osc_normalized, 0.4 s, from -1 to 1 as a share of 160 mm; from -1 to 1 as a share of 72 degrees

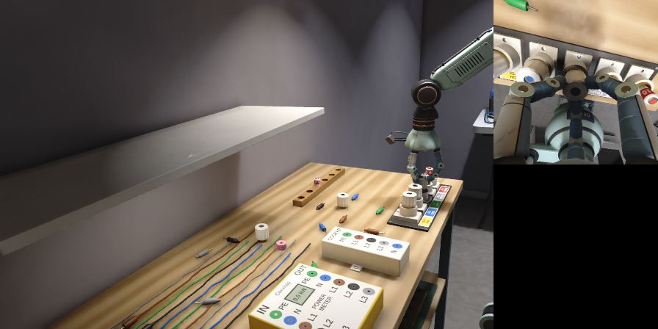R 347 100 89, 0 0 -100, -29 -96 -1, 29, tips 0 -23 146, 19 11 146, -20 12 146. Base. Camera 99 1254 514, 59 -75 -30, -80 -60 -9

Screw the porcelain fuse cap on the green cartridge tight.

[0.001, 0.001, -0.003, 0.003, -0.002, -0.468, 0.79, 0.000, 0.000, 0.000, 0.000, 0.000, 0.000, 0.000, 0.000, 0.000, 0.000, 0.000, 0.000]
